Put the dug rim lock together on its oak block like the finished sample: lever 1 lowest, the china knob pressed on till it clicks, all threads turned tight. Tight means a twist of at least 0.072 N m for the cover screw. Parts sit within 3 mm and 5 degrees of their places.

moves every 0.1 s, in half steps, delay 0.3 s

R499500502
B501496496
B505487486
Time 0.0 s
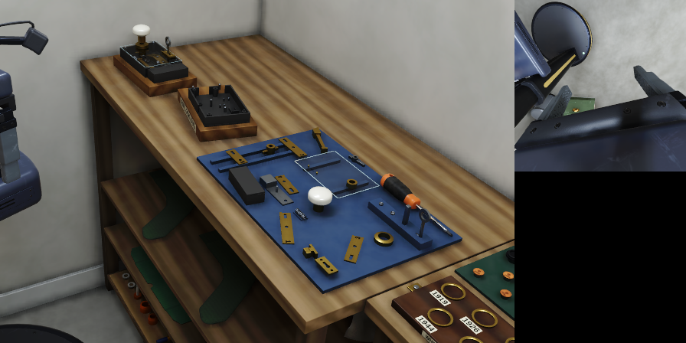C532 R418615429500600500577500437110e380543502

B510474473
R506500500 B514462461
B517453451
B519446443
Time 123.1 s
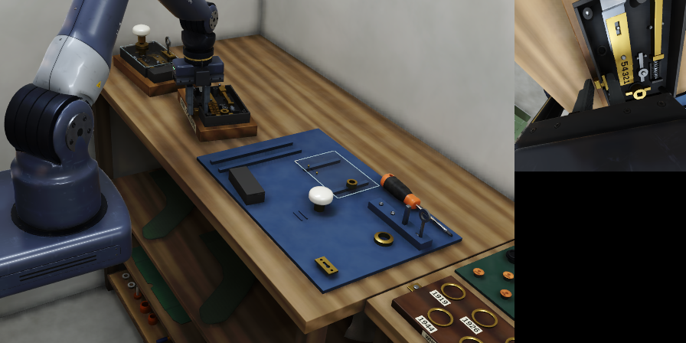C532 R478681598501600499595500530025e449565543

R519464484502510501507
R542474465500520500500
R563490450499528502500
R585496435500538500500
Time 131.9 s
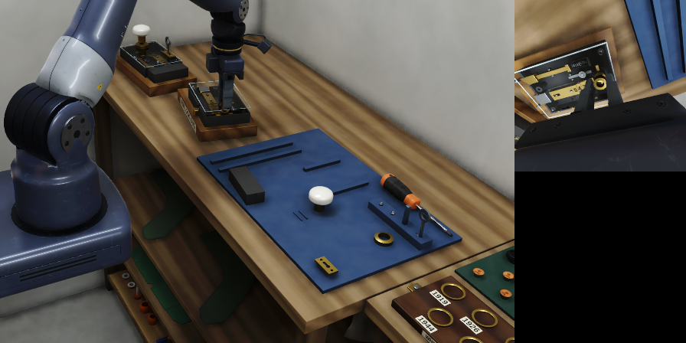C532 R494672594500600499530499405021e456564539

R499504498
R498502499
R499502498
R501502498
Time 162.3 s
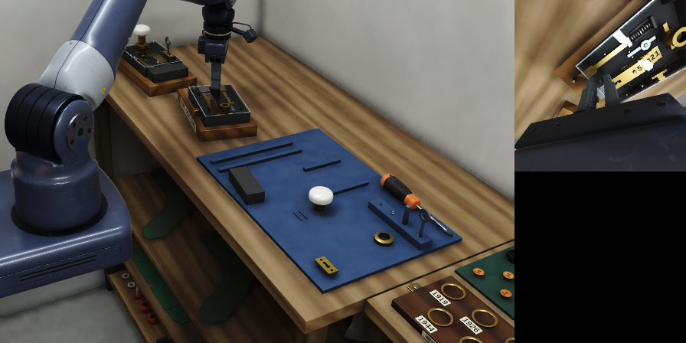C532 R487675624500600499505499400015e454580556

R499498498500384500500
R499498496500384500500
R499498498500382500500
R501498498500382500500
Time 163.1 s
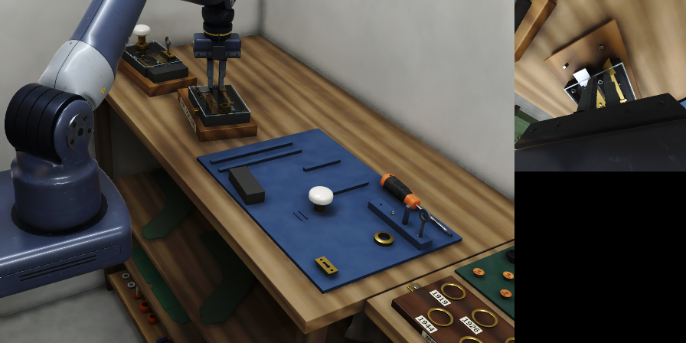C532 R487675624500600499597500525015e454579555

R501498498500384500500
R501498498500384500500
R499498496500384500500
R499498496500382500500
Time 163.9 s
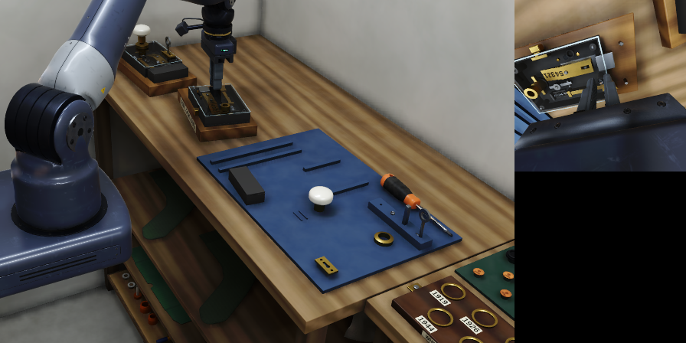C532 R487675624500600499456501590015e454579555

hold
hold
R499500498500500500500
hold
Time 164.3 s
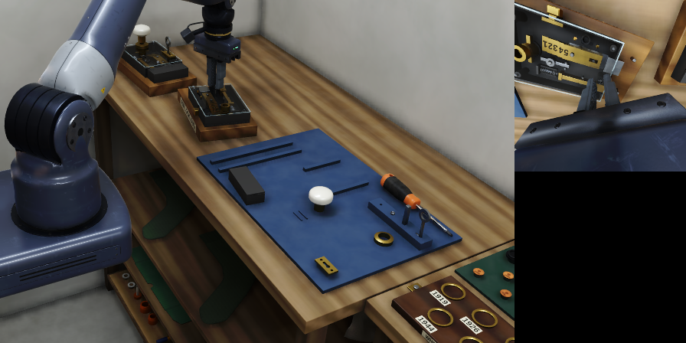C532 R487675624500600500420500560015e454579555

R499498498500506500485
R501498498500530500500
R501498498500558500500
R501498498500588500500
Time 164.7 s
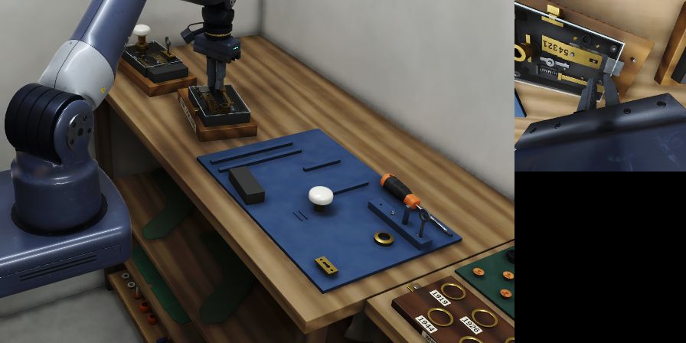C532 R487675624500600500421500561014e454579555

R501498498500608500500
R501498498500616500500
R501498498500616500500
R501498498500616500500
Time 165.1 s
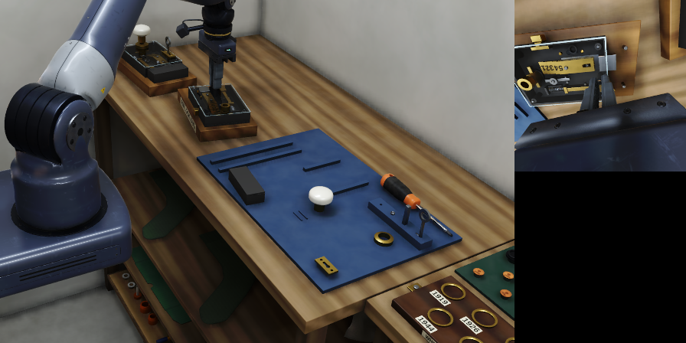C532 R487675624500600500461500592008e454579555

R501498496500616500500
R501498496500616500500
R501498496498616499500
R501498496498616499500
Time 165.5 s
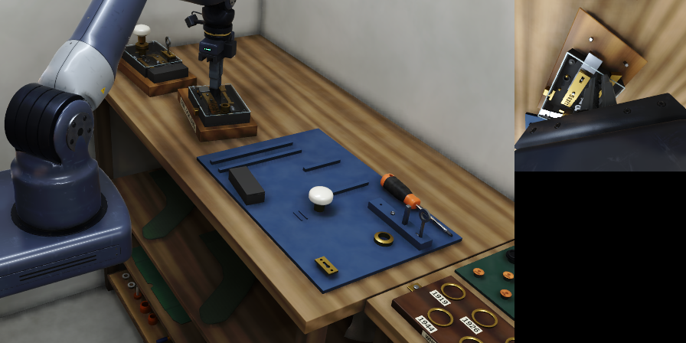C532 R487675624500600500547501588008e454579555

R501498496500616500500
R499498496500616500500
R499498496498618499500
R499496496498618499500
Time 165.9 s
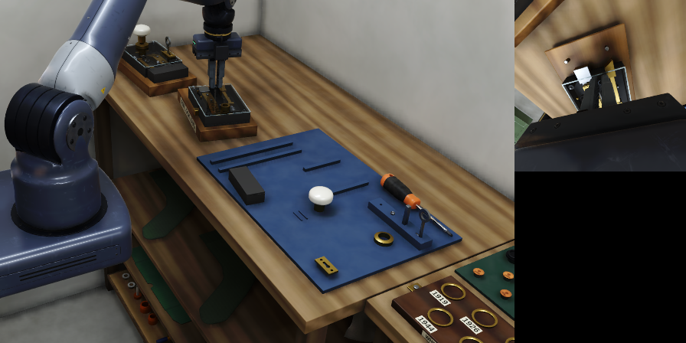C532 R487675624500600500598500520008e454580556

R499496496500616500500
R499496496500616500500
R499496496500616500500
R499496496500618500500
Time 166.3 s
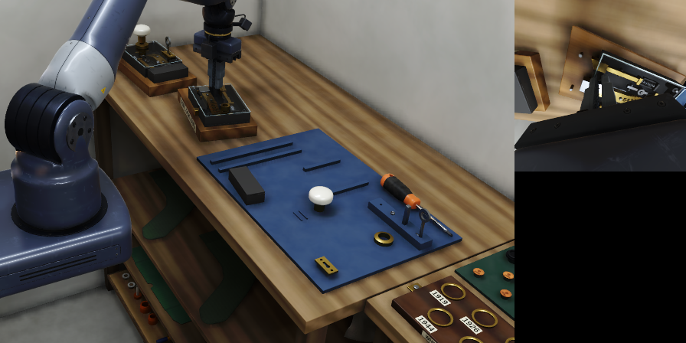C532 R487675624500600499577500436008e454580556

R499496498500618500500
R499496498500618500500
R499496498500616500500
R499496498500616500500
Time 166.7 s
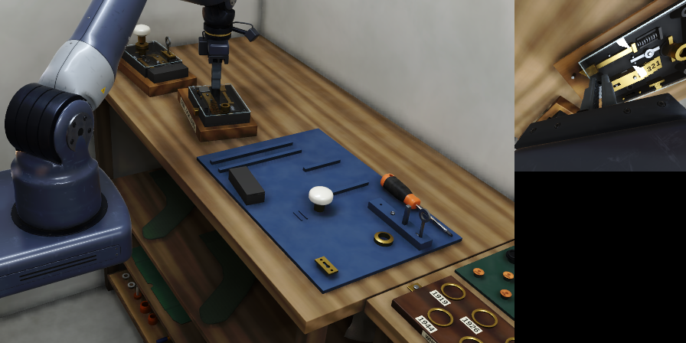C532 R487675624500600500498500400008e454579555

R499496498500616500500
R499496498500616500500
R499496498500614500500
R501496498500596500500
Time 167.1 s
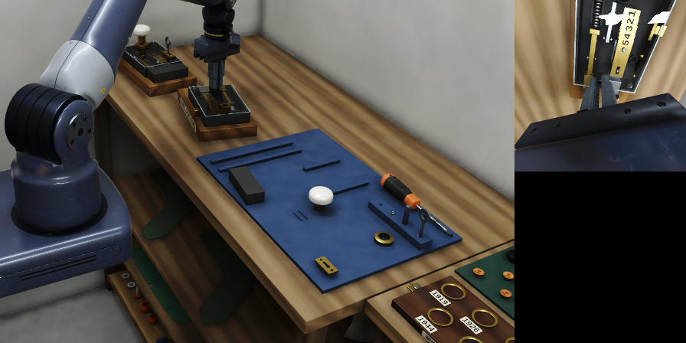C532 R487675624500600500422500438008e454579555

R501496498500570500510
R501496498500516500507
R501496498500460500500
R499498498500420500500
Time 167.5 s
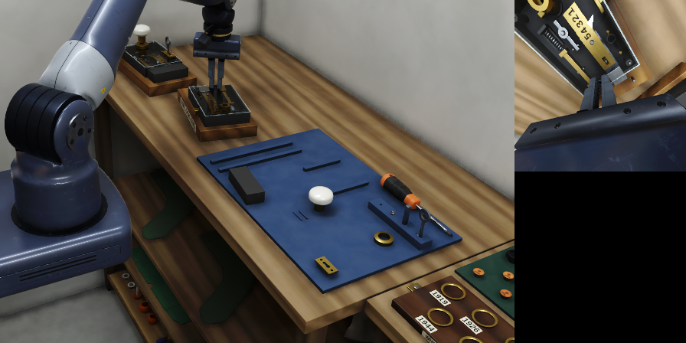C532 R487675624500600499401500511008e454579555

R499500498500402500500
R499498498500394500500
R499498498500392500500
R499498498502394501500
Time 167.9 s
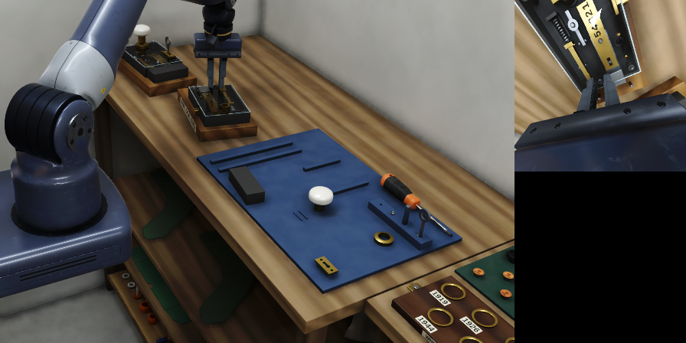C532 R487675624500600499403500475015e454580556

R499498496502394501500
R501498496500392500500
R501498498500394500500
R499498498500394500500
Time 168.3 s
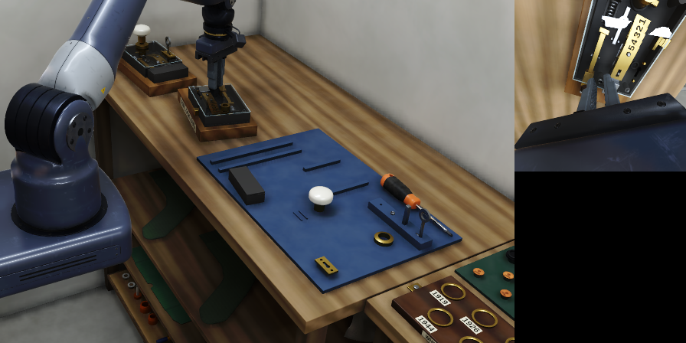C532 R487675624500600500452500412015e454579556

R499498498500394500500
R499498498500394500500
R501498498500392500500
R501498498500390500500
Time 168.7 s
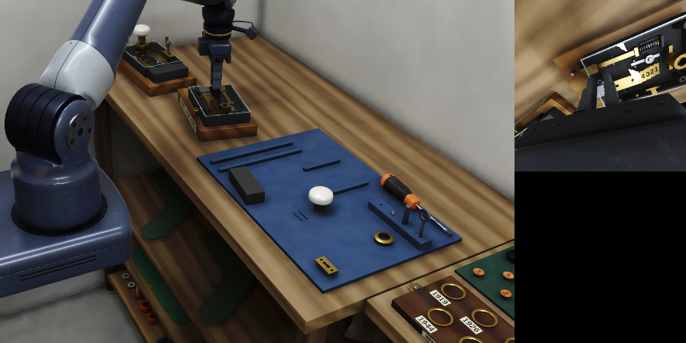C532 R487675624500600499531499405015e454579555

R499498498500392500500
R499498498500392500500
R499498498500394500500
R501498498500394500500
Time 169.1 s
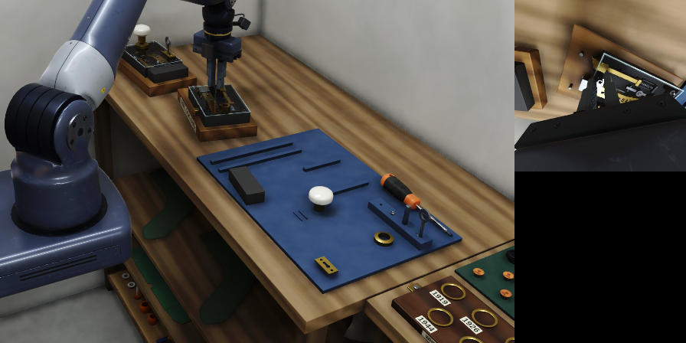C532 R487675624500600499591500458015e454579556

R501498498500392500500
R499498498500390500500
R499498498500394500500
R499498498500410500500
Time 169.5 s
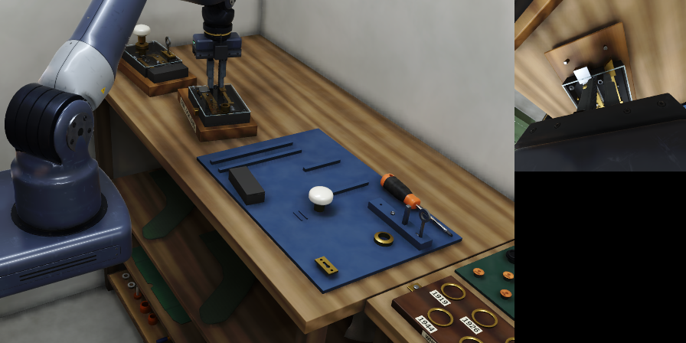C532 R487675624500600499593500537015e454579556

R501498496500432500500
R501498496500462500500
hold
hold
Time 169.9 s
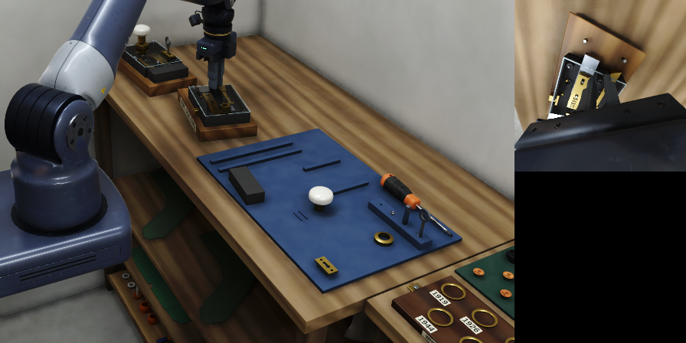C532 R487675624500600499545501589015e454579556

hold
R498498499502546501485
R498498499502592501500
R499498498500610500500
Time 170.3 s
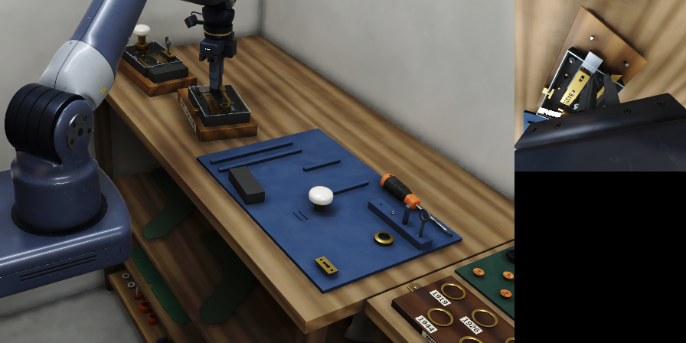C532 R487675624500600499535501594015e454579556

R501498498500610500500
R501498498500608500500
R501498498500610500500
R499498498500608500500
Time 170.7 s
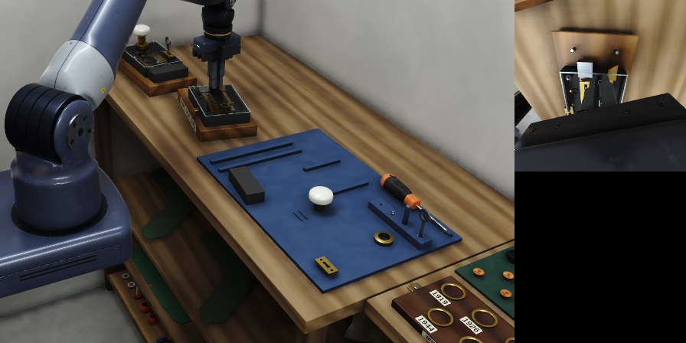C532 R487675624500600499585500553008e454579555

R499498498500606500500
R499498498500572500500
R499498498500540500500
R501498498500524500500
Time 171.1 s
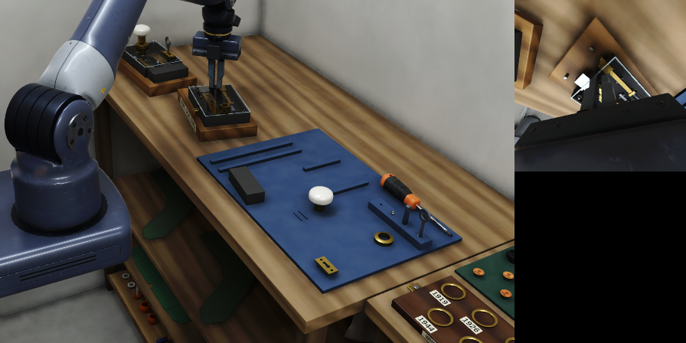C532 R487675624500600499596500473008e454579556

R501498498500520500500
R501498498500520500500
R501498498501524498500
R499498498501540498500
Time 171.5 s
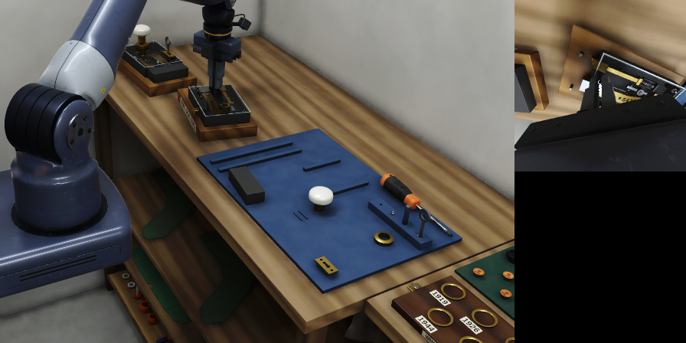C532 R487675624500600499583500445008e454580556

R499498498502554501500
R499498498502562501500
R501498498500564500500
R501498498500562500500
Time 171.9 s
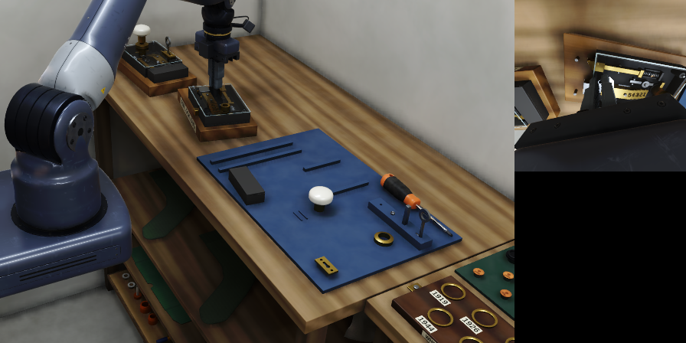C532 R487675624500600499566499425008e454580556

R501498498500562500500
R499498498500564500500
R499498498500562500500
R501498498500482500500
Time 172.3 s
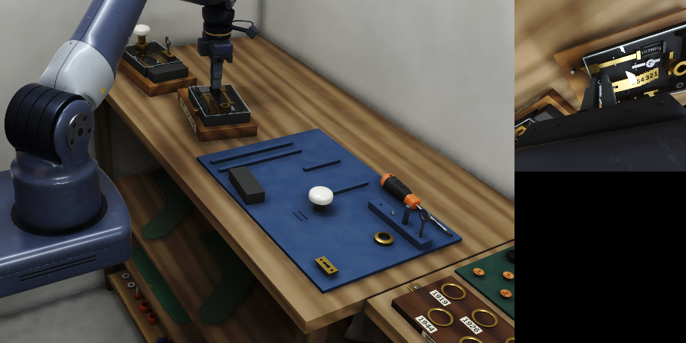C532 R487675624500600499525499403008e454580556

hold
hold
hold
hold
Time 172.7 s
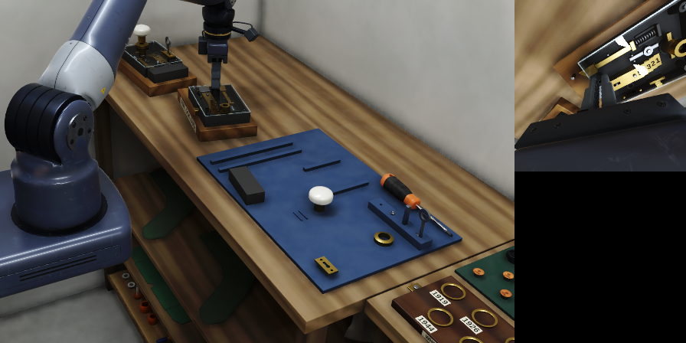C532 R487675624500600499513499401008e454580556

R501498498502528499500
R501498498502558499500
R501498498501584498500
R501498498500602500500
R499498498500608500500
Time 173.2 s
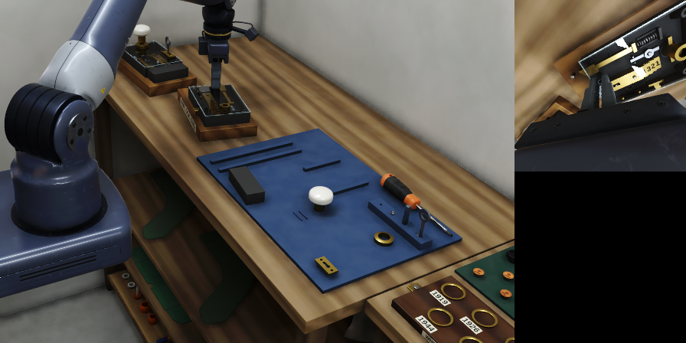C532 R487675624500600499506499400008e454579556

R499498498500606500500
R499498498501592498500
R501498498501572498500
R501498498500540500500
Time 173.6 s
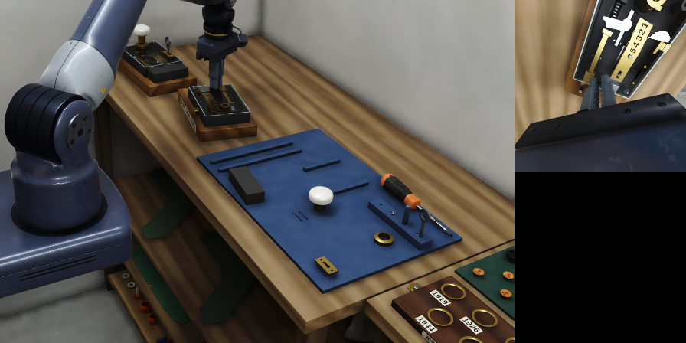C532 R487675624500600499439499421008e454579556

hold
hold
R501498498502500501510
R501498498502500501506
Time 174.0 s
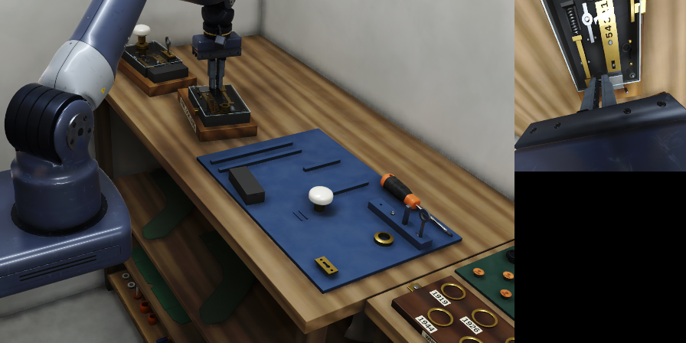C532 R487675624500600499407500462008e454580556

hold
R499498498
hold
hold
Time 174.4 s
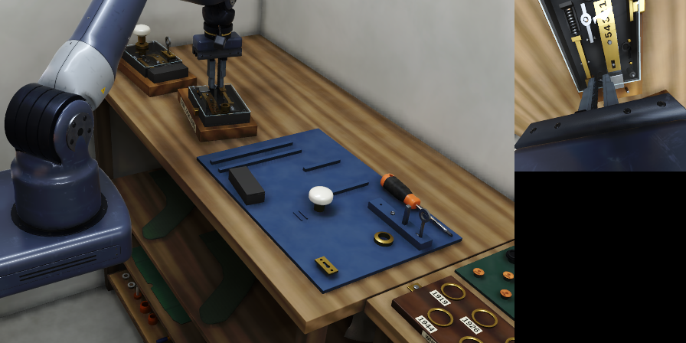C532 R487675624500600499407500463014e454579555

R499486496
R502476494500498500500
R513476481500492500500
R528480464500484500505
R547486438501470498500
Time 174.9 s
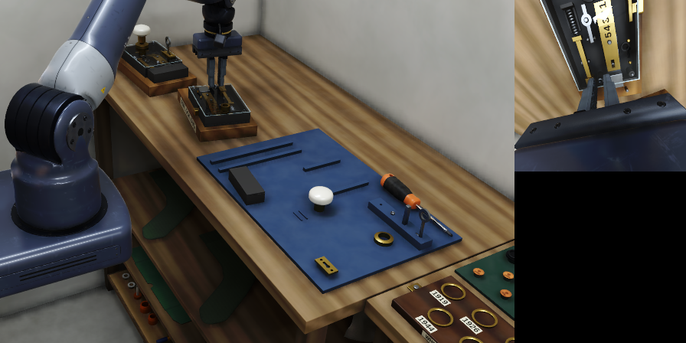C532 R487673624500600500407500463014e454579555

R565494416501460498500
R577496402500454500500
R583498397500450500500
R583498396500448500500
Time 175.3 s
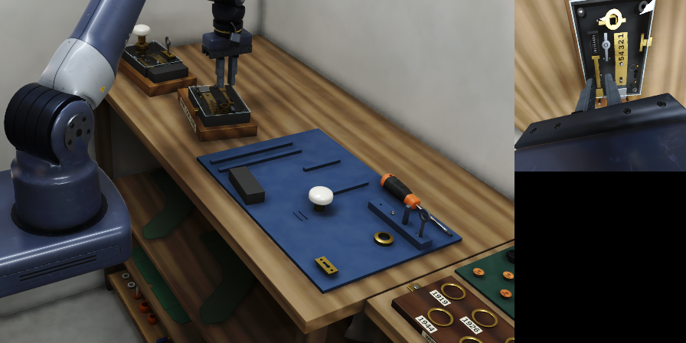C532 R495670614501600500415501447019e456574550

R584498392500448500500
R584498394500448500500
R581498395498448499500
R581498395499448498500
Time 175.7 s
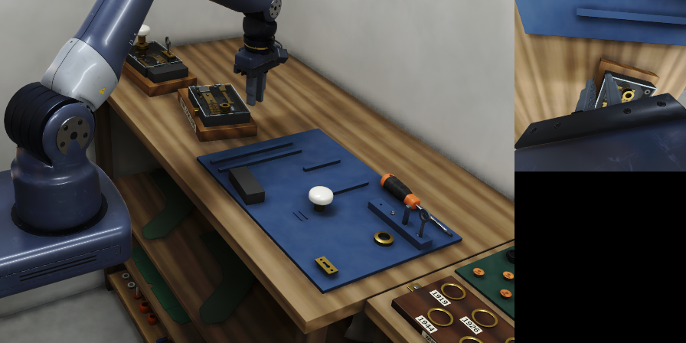C532 R513670591500600500441500420019e464568538

R582498393501448498500
R583498396500448500500
R585500394498448499500
R581500395498448499500
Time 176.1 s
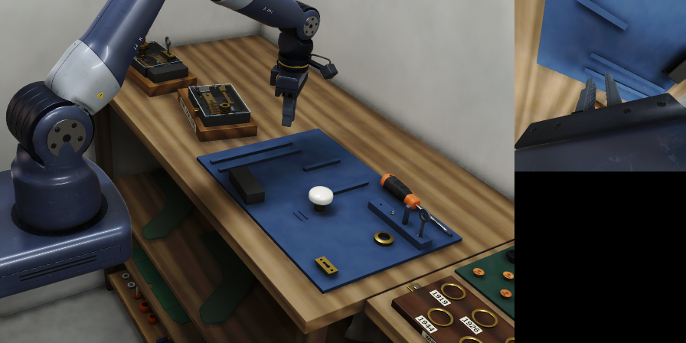C532 R531670568500600501476501403019e472566527

R581498397500448500500
R581498397501448498500
R581502397499448498500
R583512396498448499500
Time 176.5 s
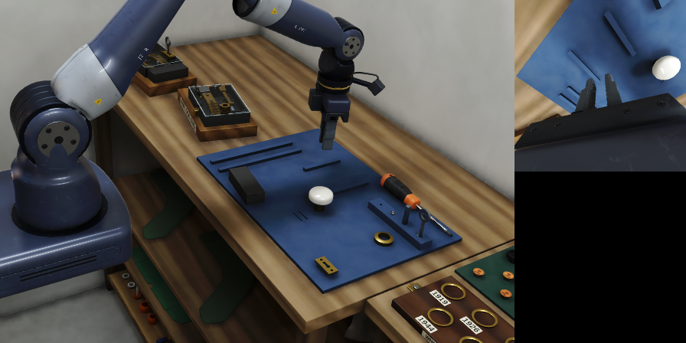C532 R549670544499600501515501401019e481568516

R580522399498450499500
R566534412501456498500
R554540429501464498500
R534532457498478499500
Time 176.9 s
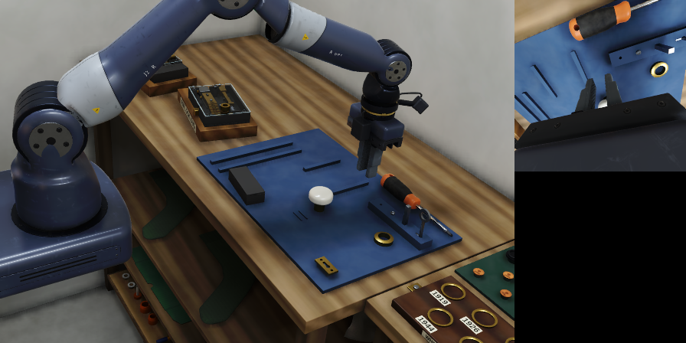C532 R567672521499600500552501414019e492575506

R515518481498490499500
R504506493
hold
hold
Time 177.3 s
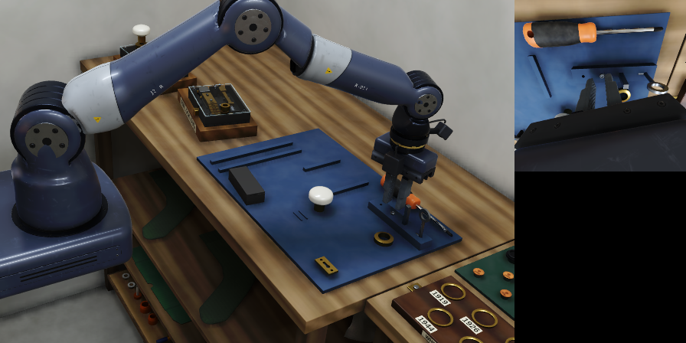C532 R578679508499600500570501428019e501586499

hold
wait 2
R497498503
hold
hold
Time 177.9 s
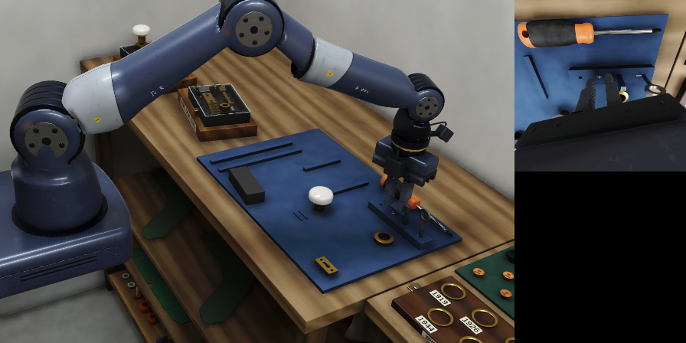C532 R578680508499600500570501429019e502587499

hold
R499506498
R499514498
R499516498
R498512499
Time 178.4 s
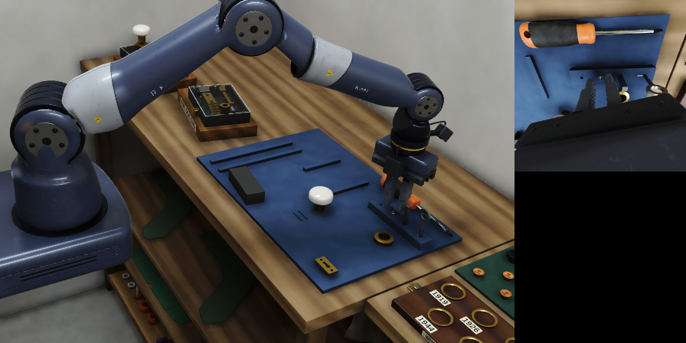C532 R578680508499600500570501429019e501587499

R498508499
R498504499
hold
R498500499500498500481
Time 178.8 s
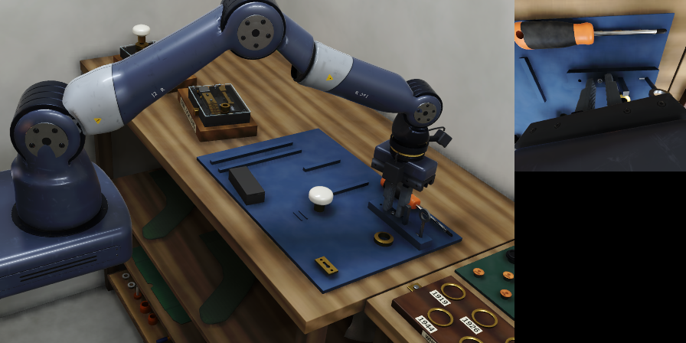C532 R578683508499600500570501429019e502588499

hold
hold
hold
hold
